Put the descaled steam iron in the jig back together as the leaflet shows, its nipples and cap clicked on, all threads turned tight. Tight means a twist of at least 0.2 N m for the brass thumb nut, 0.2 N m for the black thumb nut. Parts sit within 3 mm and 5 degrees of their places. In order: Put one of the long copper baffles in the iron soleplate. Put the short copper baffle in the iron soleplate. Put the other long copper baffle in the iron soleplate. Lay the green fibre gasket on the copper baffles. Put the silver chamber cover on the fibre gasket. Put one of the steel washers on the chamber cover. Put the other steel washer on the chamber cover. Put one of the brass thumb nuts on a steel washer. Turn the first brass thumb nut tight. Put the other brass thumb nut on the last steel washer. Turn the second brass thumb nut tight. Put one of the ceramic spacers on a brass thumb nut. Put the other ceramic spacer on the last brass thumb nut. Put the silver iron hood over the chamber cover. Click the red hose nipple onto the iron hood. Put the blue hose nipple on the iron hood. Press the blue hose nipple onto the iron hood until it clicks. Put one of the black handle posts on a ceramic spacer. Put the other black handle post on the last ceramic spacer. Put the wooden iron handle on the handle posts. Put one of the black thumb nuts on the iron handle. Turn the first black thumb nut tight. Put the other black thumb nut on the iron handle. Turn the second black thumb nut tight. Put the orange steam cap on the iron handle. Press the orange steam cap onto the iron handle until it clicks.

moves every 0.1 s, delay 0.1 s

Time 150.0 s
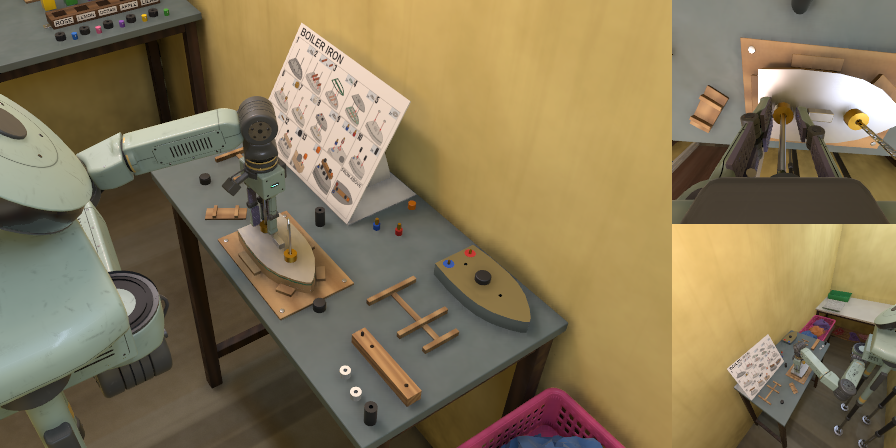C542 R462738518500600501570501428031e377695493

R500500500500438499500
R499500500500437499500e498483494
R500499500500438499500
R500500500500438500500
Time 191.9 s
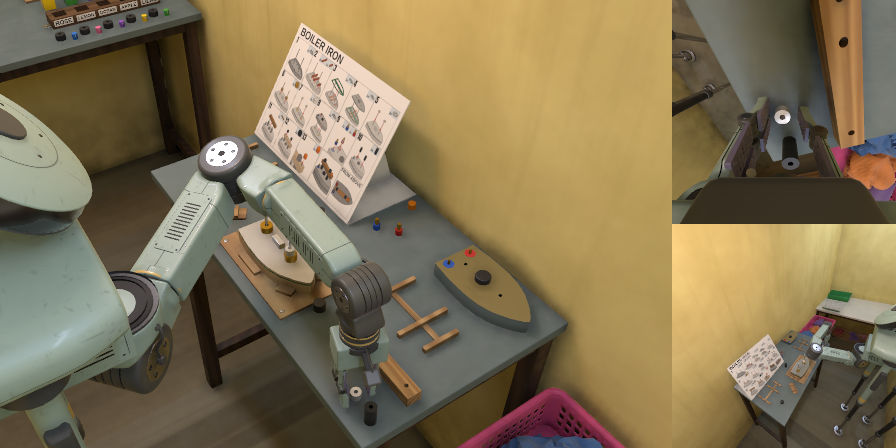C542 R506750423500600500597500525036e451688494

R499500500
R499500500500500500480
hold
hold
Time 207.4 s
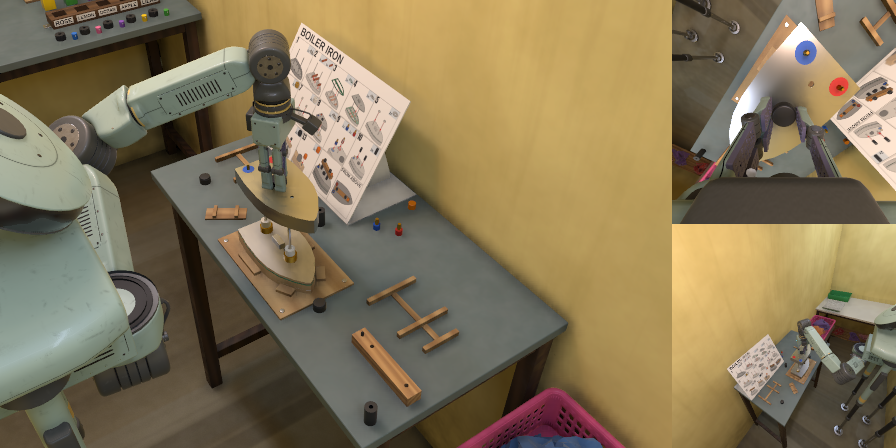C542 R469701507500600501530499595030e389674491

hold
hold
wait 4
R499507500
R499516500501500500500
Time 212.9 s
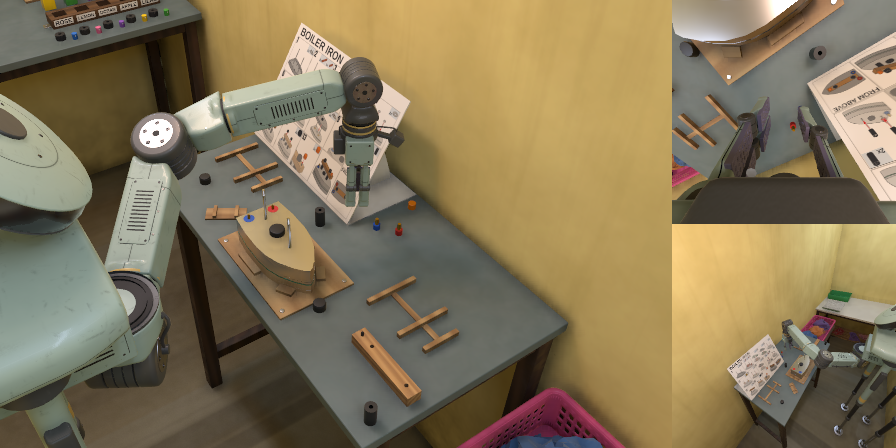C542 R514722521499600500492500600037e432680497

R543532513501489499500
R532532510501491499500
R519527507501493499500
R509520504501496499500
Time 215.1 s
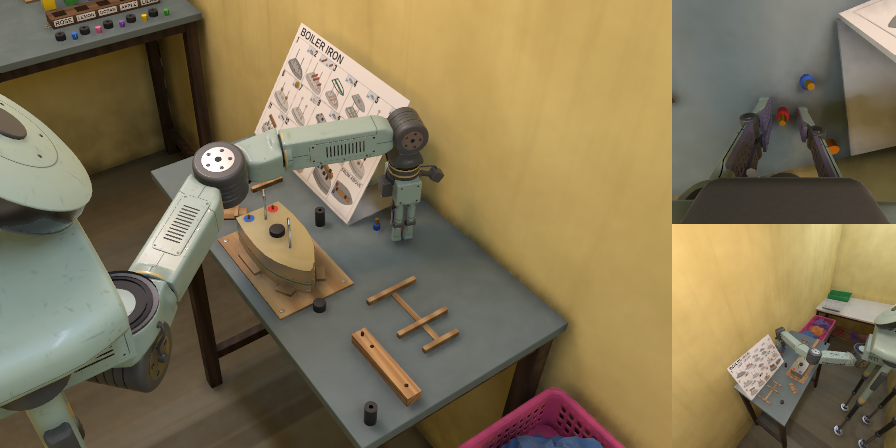C542 R531749526500600500476500597029e446693498

hold
hold
hold
hold
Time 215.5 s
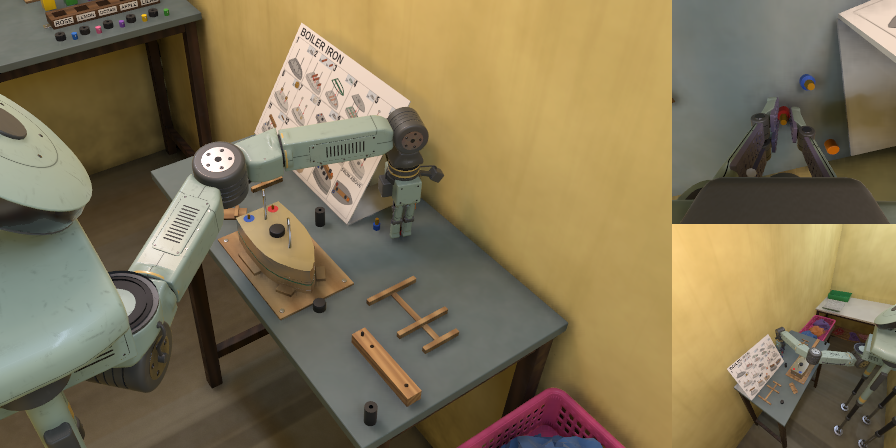C542 R531749526500600500476500597014e446693498

R500500500500500500494
hold
hold
hold
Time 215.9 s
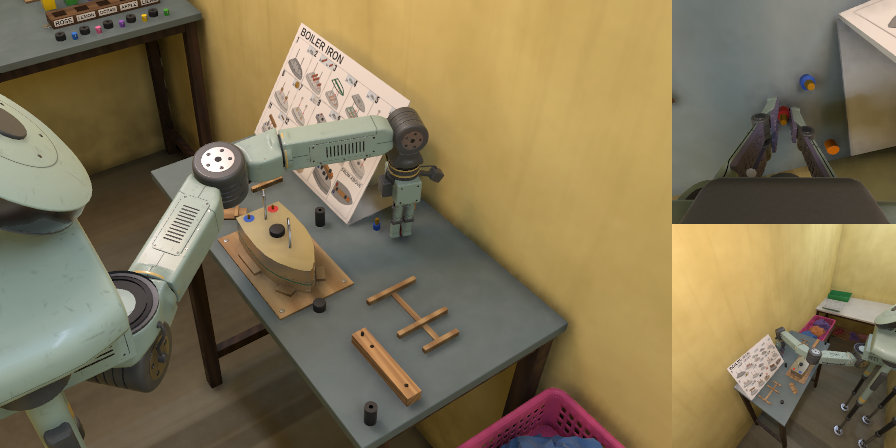C542 R531749526500600500476500597013e446693498

R500500500500500500504
hold
hold
R500493500500499500500
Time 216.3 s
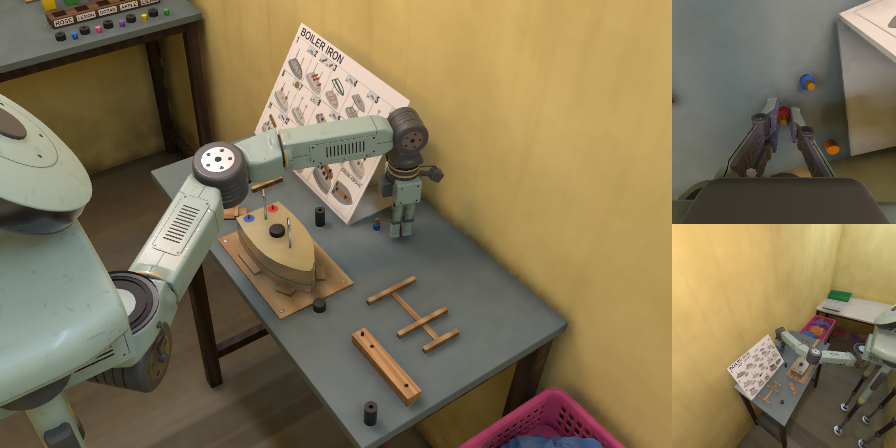C542 R531749526500600500476500597013e446693498

R497485499500497500500
R486479493500494500500
R473477488500490500500
R458475486500487500500
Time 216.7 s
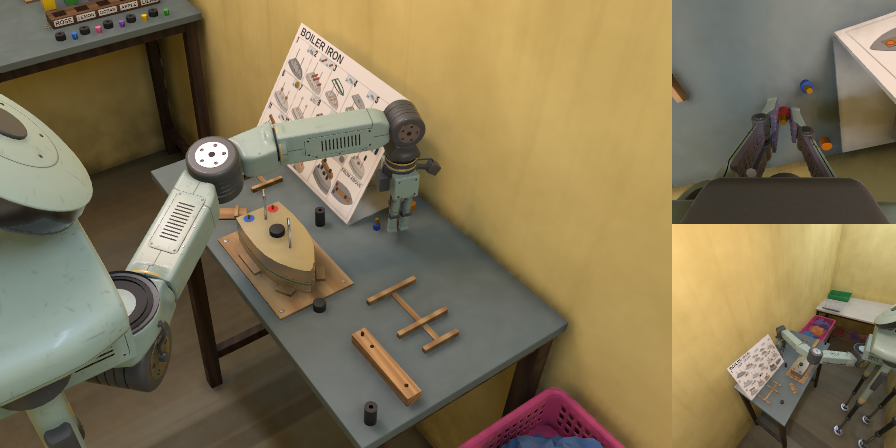C542 R528743524500600501470499595013e443690498

R448474485499486501500
R441475487499485501500
R439476491499485501500
R438478497499485500500
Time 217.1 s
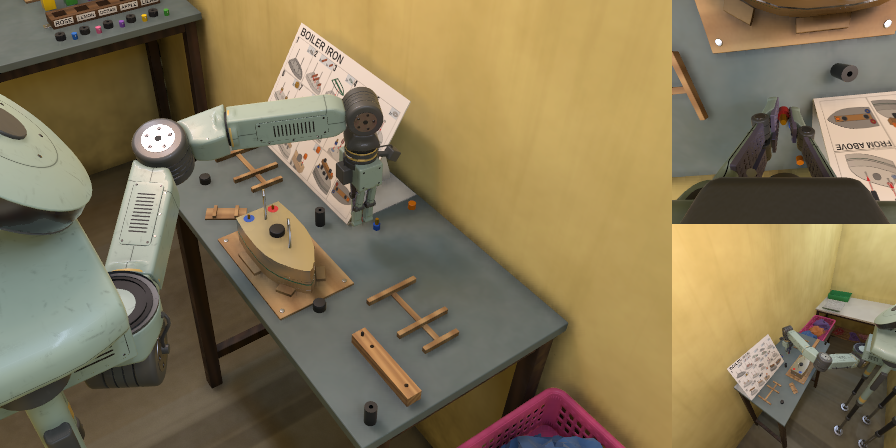C542 R504732519500600501449499586013e416680498

R437479501499484500500
R437481506499484501500
R439484510499485501500
R446488513499486501500
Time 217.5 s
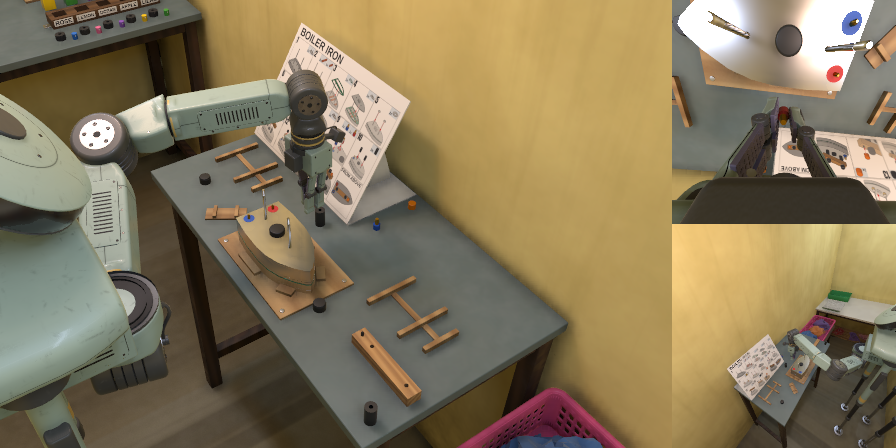C542 R481725520500600501433499575013e398676494

R456494514499487501500e469506491
R472500510500490501500e480513498
R483505507500492500500e488514501
R492504504e495507501
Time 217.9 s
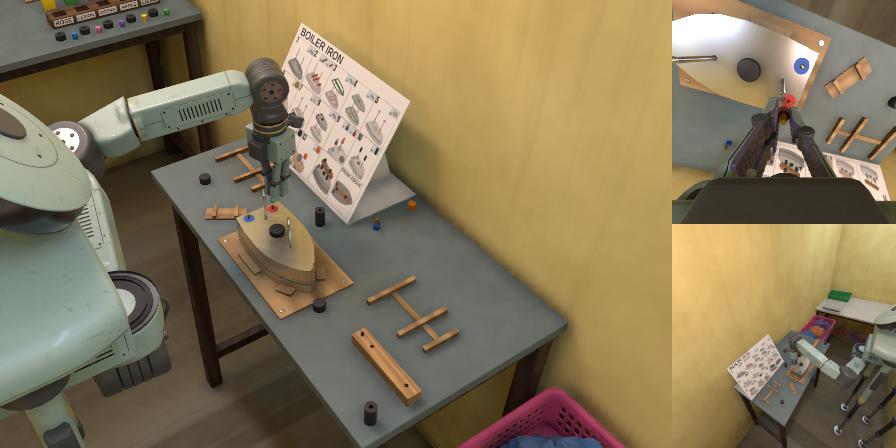C542 R466723525500600501422499563013e384677490

Re499503501
hold
hold
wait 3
R501507500
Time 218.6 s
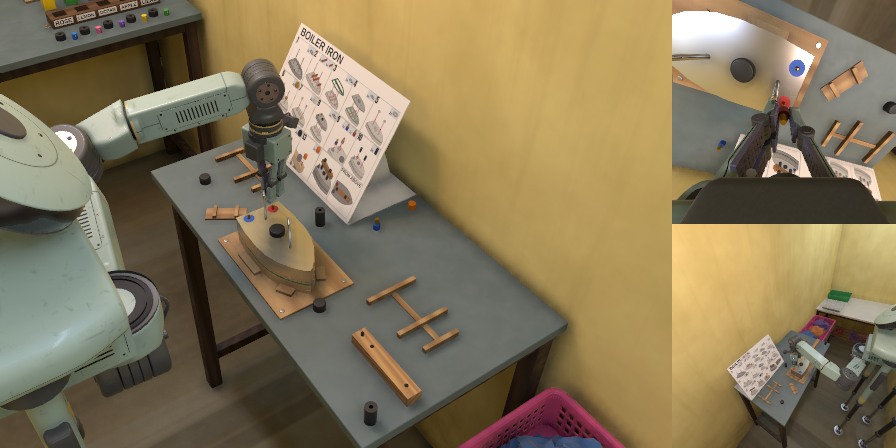C542 R464724526500600501421500561013e383679491

R501514500
R501517500
R500514500
R500511500
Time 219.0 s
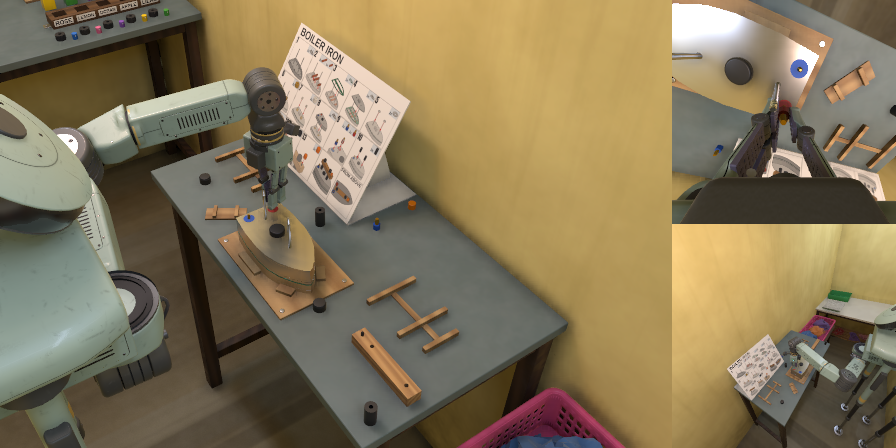C542 R465729526500600500421500561013e382682491

R500509501
R500506500
hold
hold
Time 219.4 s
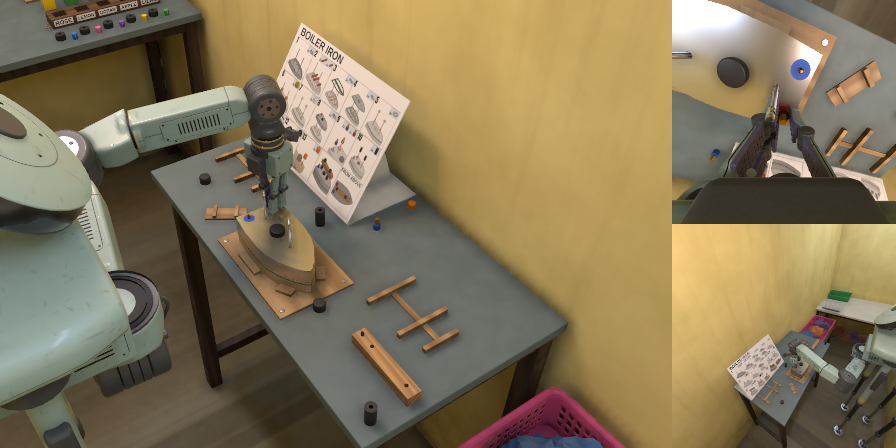C542 R465732526500600501421500561013e382683492

R500500500
hold
R500501500500500500490
R500503500
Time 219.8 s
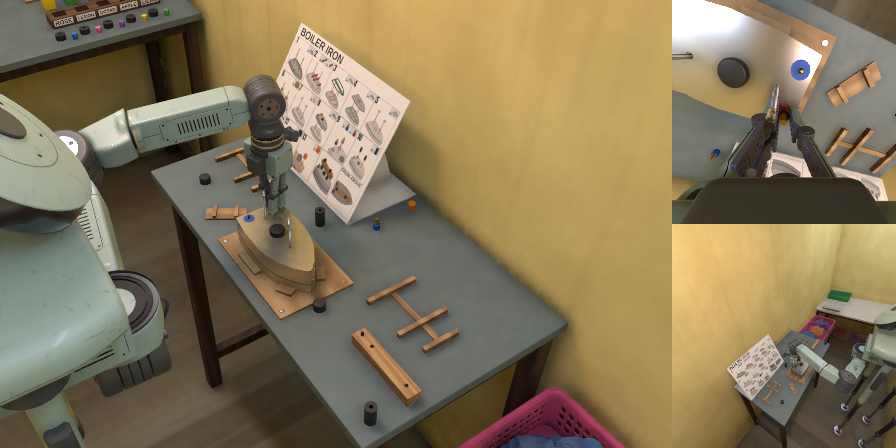C542 R465732526500600501421500561013e382683492

R500506500
R500509500
R500512500
R500514500
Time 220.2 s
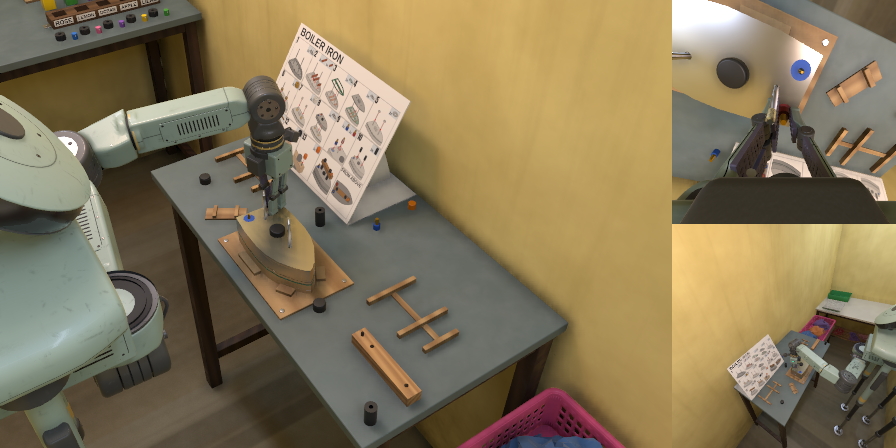C542 R465732526500600501421500561013e382683492

R500516500
hold
hold
hold
R500510500
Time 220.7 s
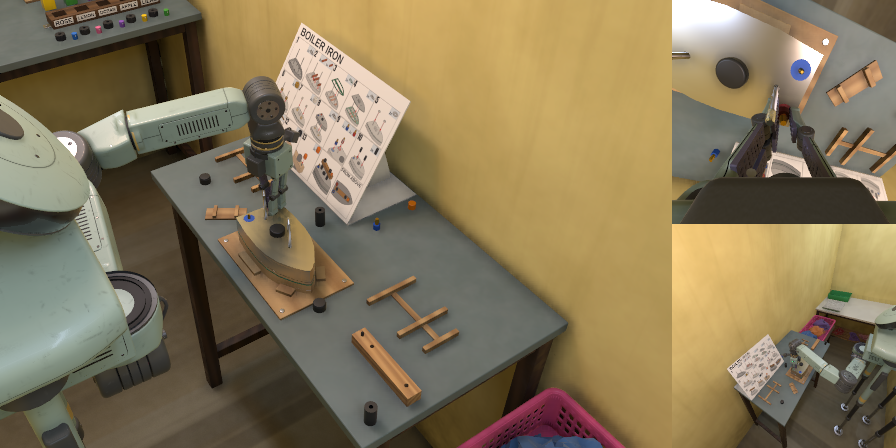C542 R465732526500600501421499561013e382683492

R500504500
R500501500
R500498500
R500497500
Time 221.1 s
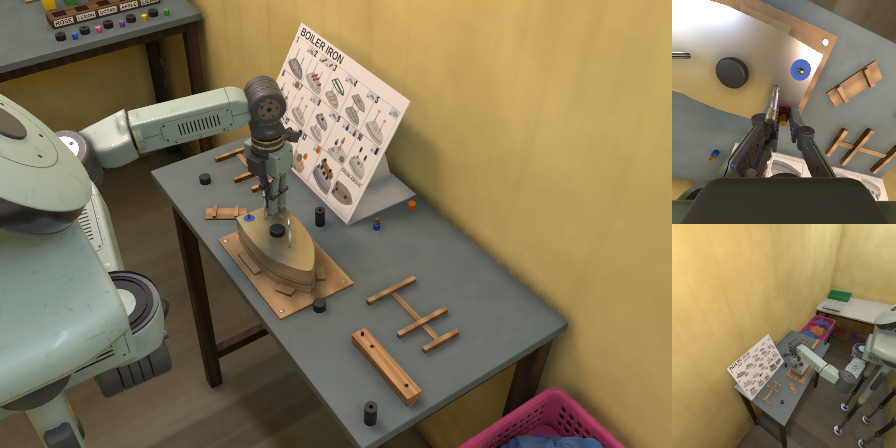C542 R465732526500600501421499561013e382683492

R500496500
hold
hold
R500499500
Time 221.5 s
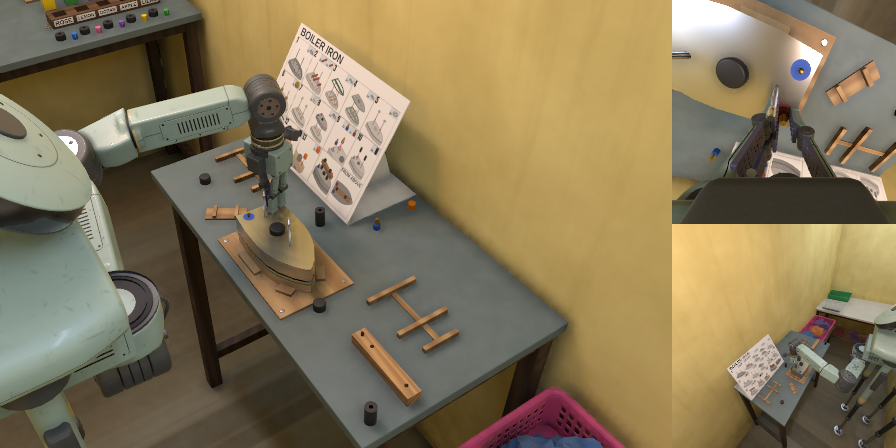C542 R465731526500600501421499561013e382682491

hold
hold
R500501500
R500503500
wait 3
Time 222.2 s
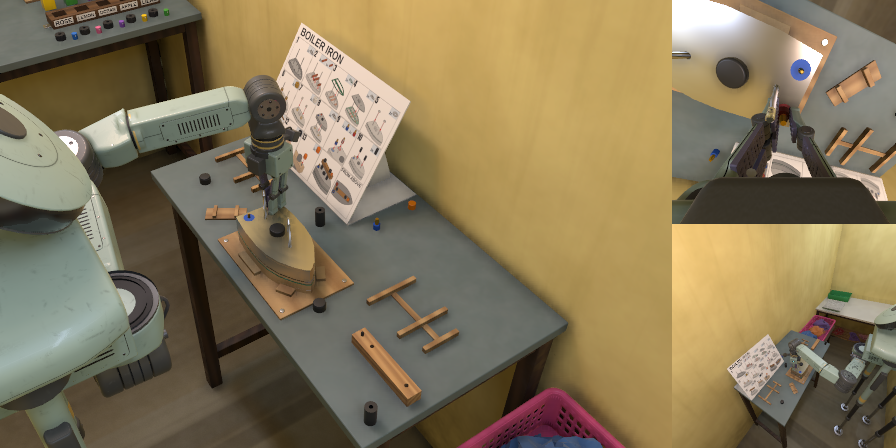C542 R465732526500600501421499561013e382683492

R500500499499500500510
R500500499499500500508
hold
hold
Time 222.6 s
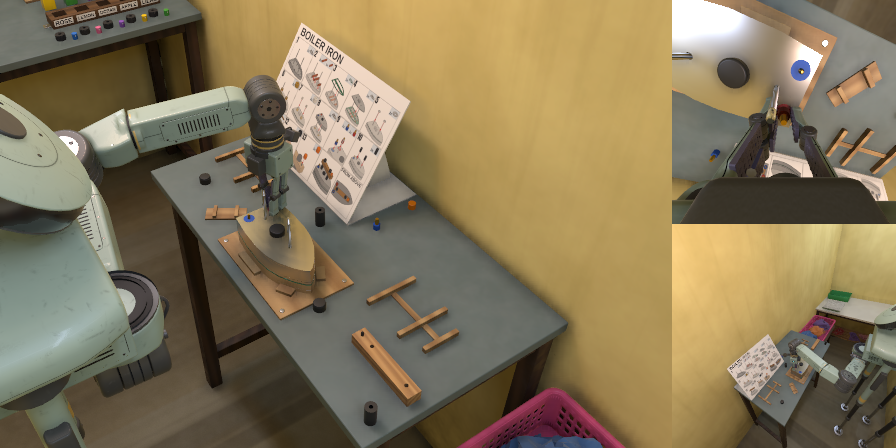C542 R465732526500600500421500561021e382683492

hold
hold
R500490500500500500511
R501481500
R504478496
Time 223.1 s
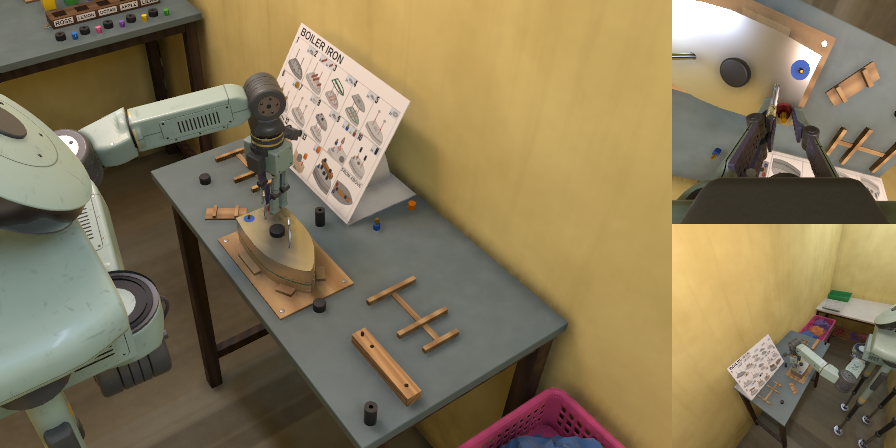C542 R465729526500600500421500561024e382682491

R509483490
R523490478500499500500
R537498469
R551504468
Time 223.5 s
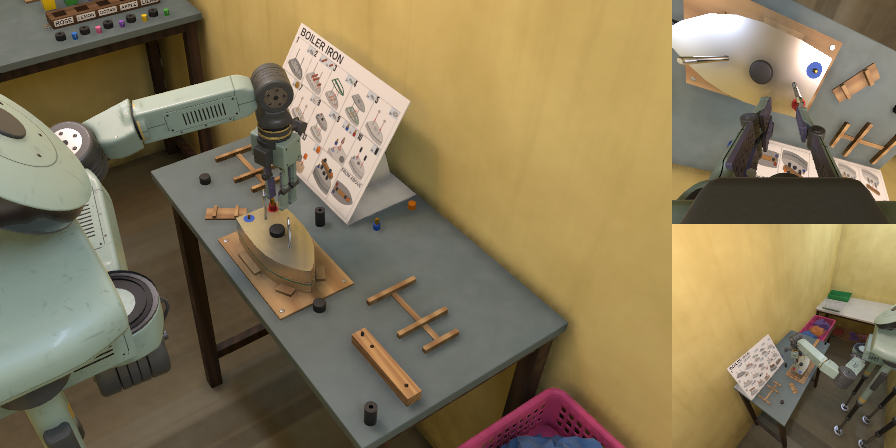C542 R473724518500600500420500560032e388677492

R560508475
R564512490500499500500
R564515505
R559517521
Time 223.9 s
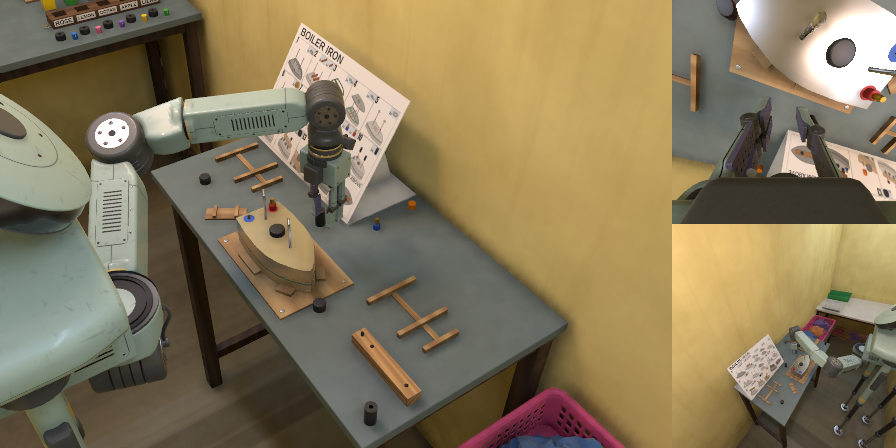C542 R498728512499600500419499559032e410677497

R555519532500499499500
R543519538
R530517536
R518514528
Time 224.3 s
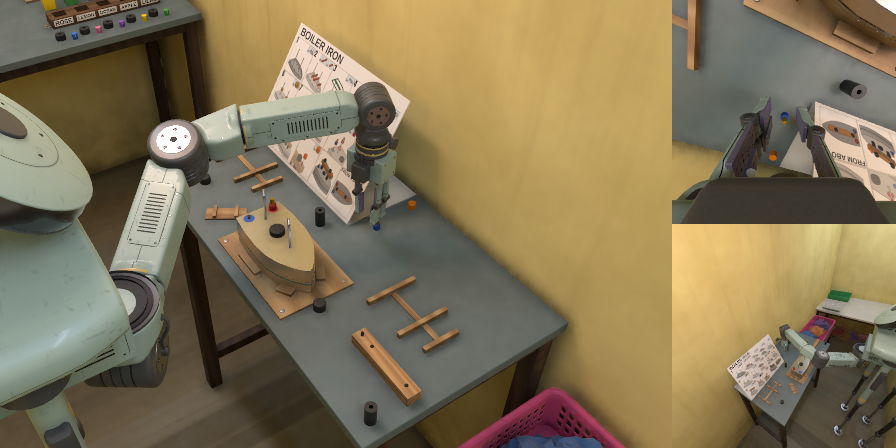C542 R516735524499600499419500559032e428682498

R509512518
R503508510
hold
hold
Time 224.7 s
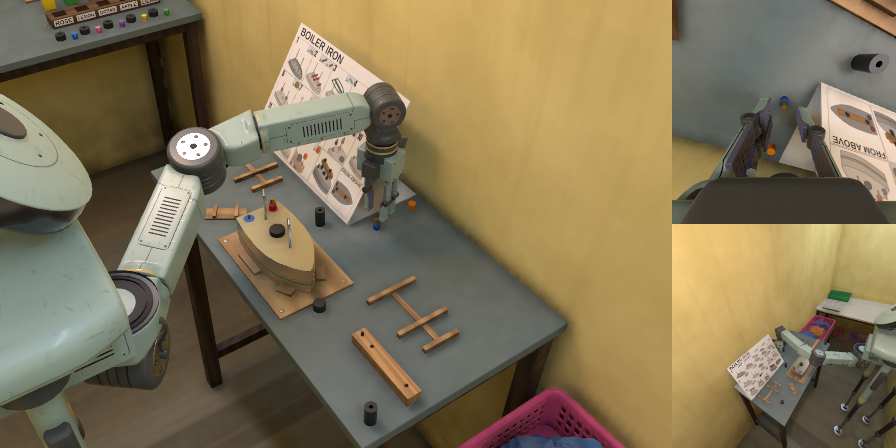C542 R520739530500600500419500559032e436686498

hold
hold
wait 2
R500507500
R499515500
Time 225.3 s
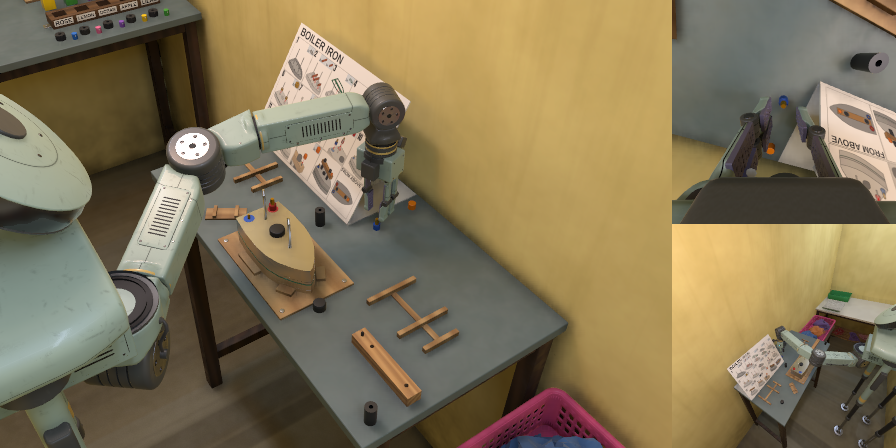C542 R520739530500600500419500559032e435686499

R499522500
R500523500
R501519500
R500513500
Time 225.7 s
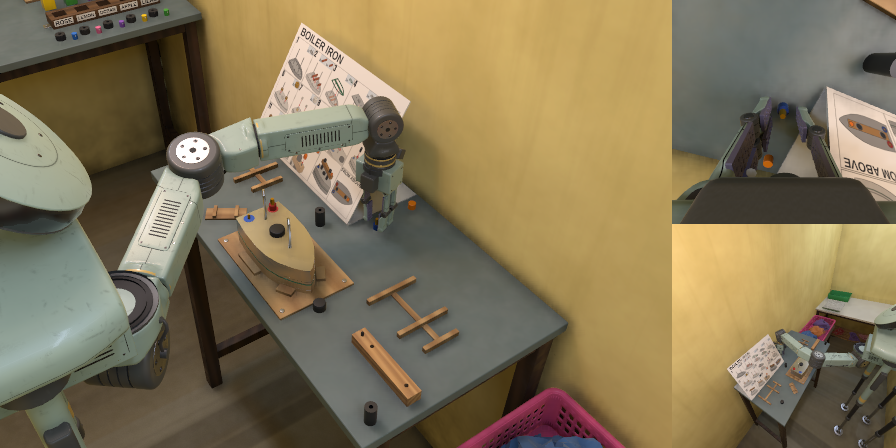C542 R520747530500600500419500559032e435689500

R499507500
hold
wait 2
R500499500500500500477
hold
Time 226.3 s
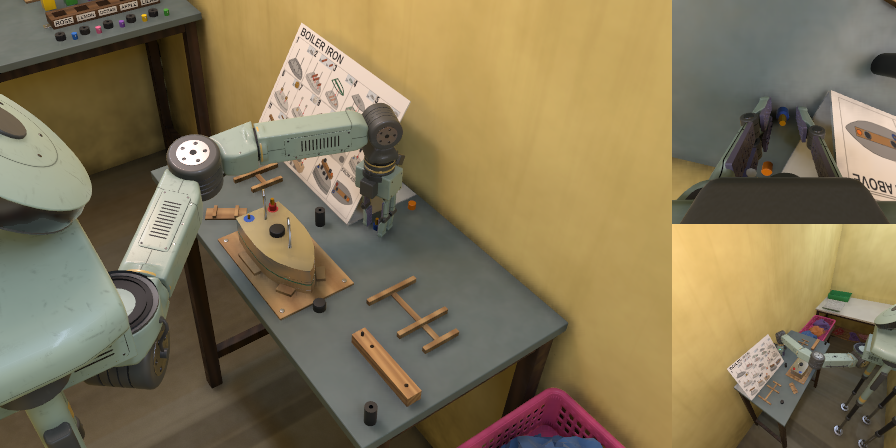C542 R519750530500600500419500559032e434691500

hold
hold
hold
hold
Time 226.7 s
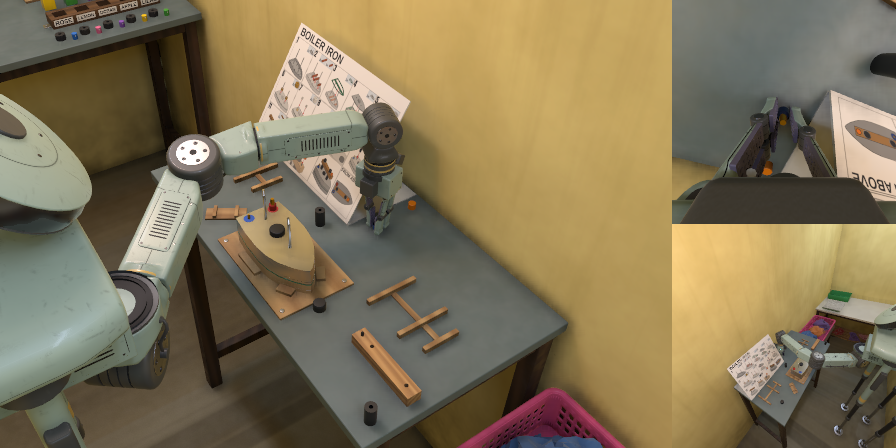C542 R519750530500600500419500559014e434691500

hold
R500500500500500500494
hold
hold
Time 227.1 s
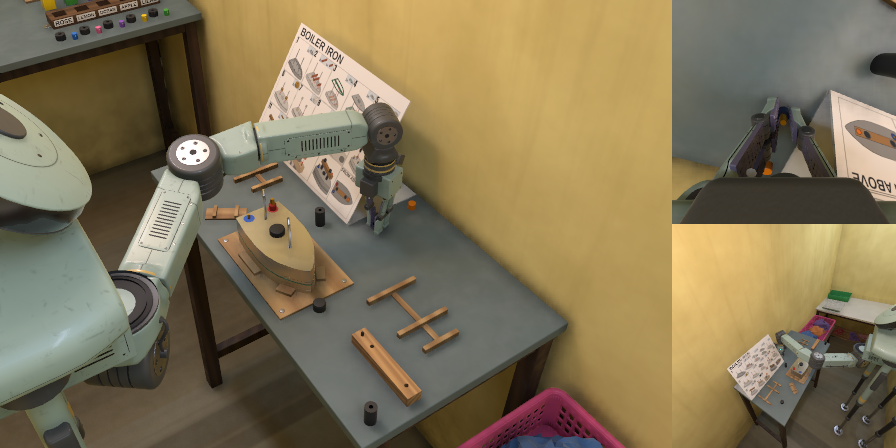C542 R519750530500600500419500559014e434691500

hold
hold
R502492500
R502483498
R500472491500502500500
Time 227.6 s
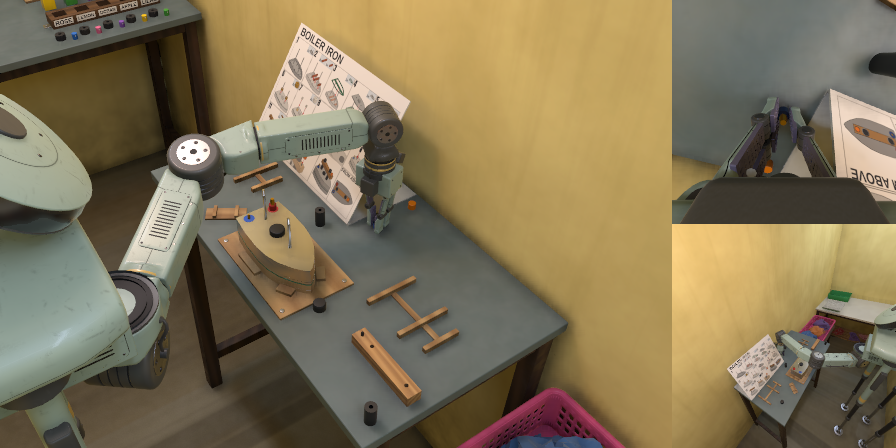C542 R520746530500600500419500559014e435690500

R494464484500505501500
R480457479500508500500
R465453477500511500500
R453455476499513500500
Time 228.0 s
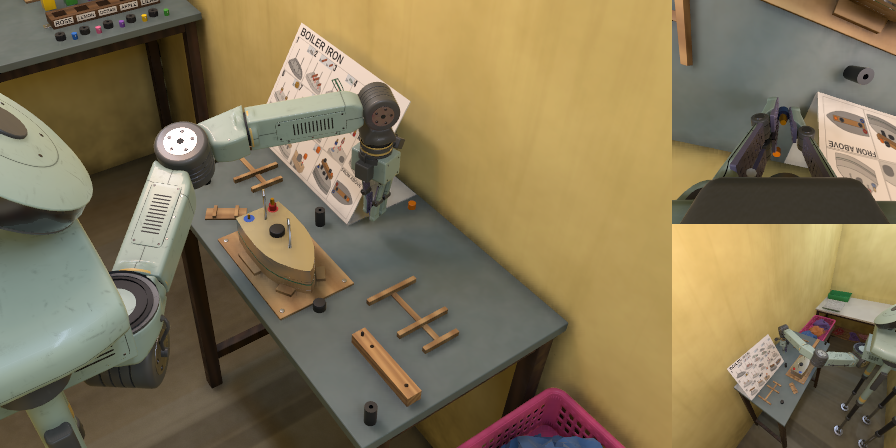C542 R515733523500600501424499565014e431683498

R448458476499513501500
R446463478499513501500e450486491
R444466479499514501500
R440469480499515501500
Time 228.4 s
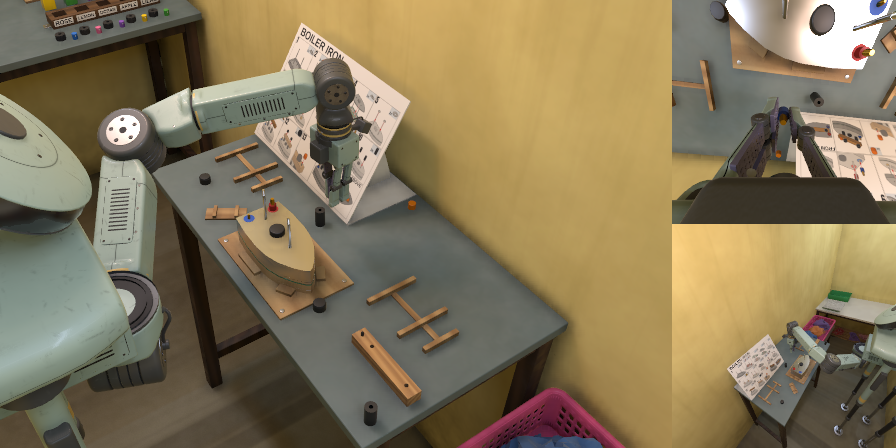C542 R494716514501600501437499578014e410674496

R438473482499516501500
R437482486499517501500
R438492492499518501500
R446508502499517502500
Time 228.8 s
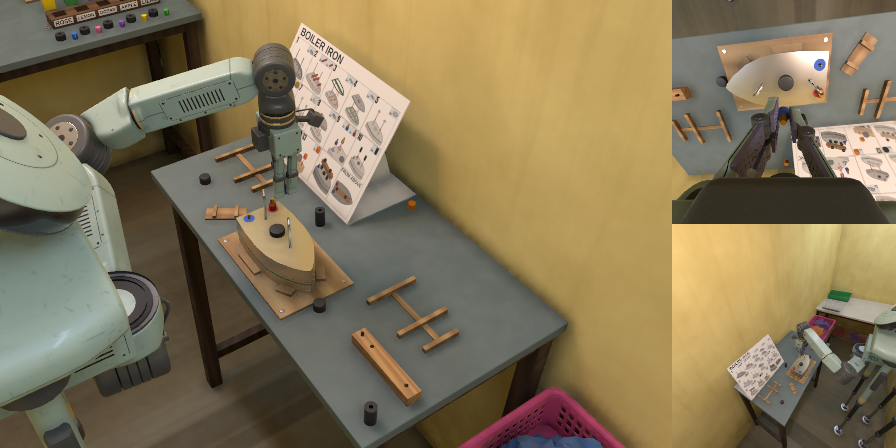C542 R469706508501600502457499590014e387673489

R459524512499515502500e467519491
R474536521499512501500e477514493
R485538524499508500500e487514498
R494530520
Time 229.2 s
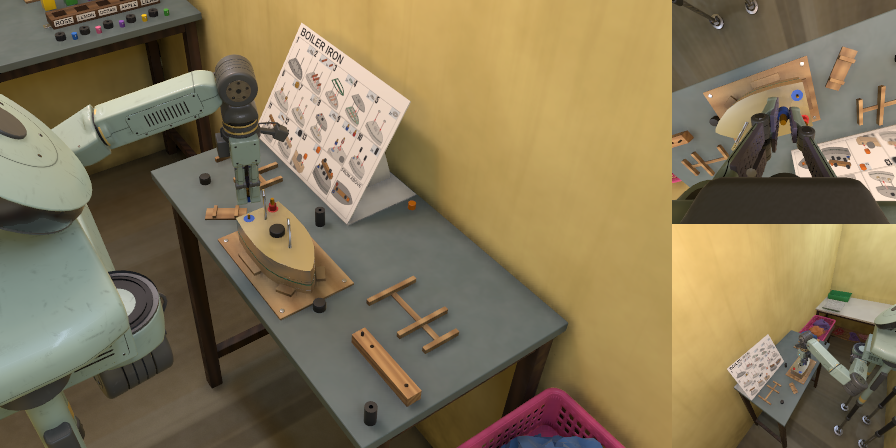C542 R454716513500600500476500597014e372680485

R499521514
R500510507501500500500
hold
hold
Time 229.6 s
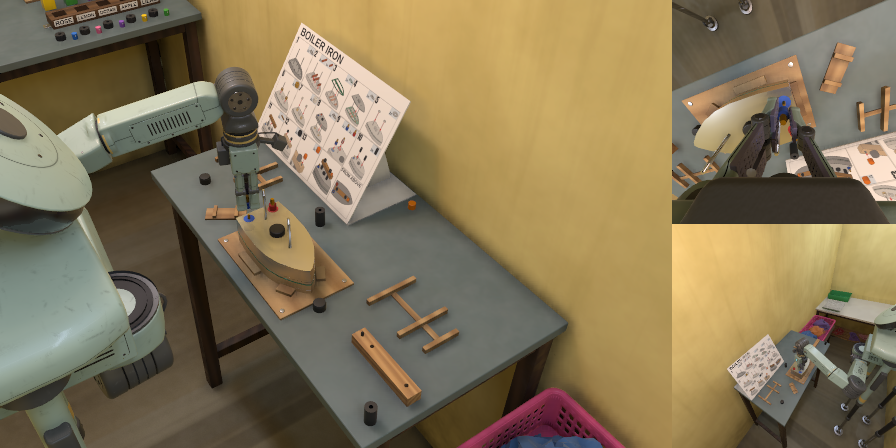C542 R453724518499600500477499597014e371684486

hold
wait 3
R500507500
R500514500
R500516500
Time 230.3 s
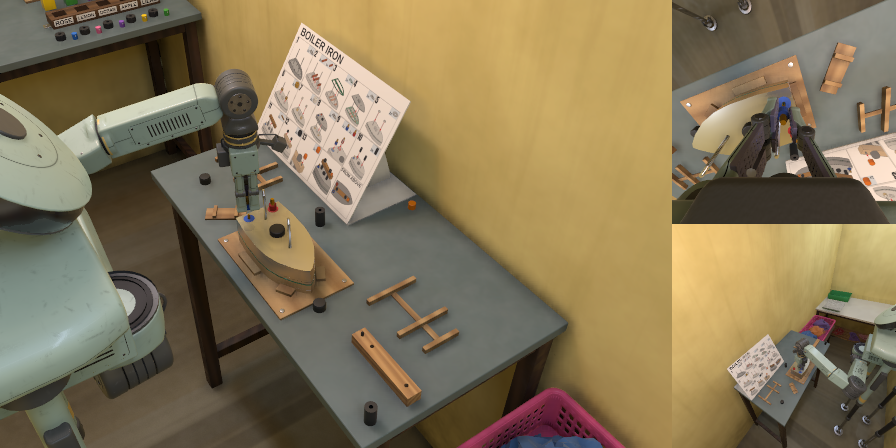C542 R453727518499600500477499597014e371686487

R500513500
R500511500
R500509500
R500505500
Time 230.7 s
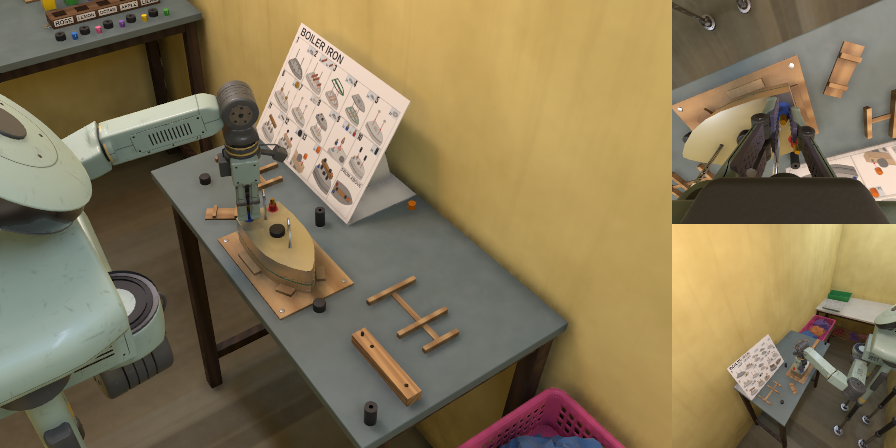C542 R453731518499600501478499597014e370687487

R500502500
hold
hold
R500503501
R500506501
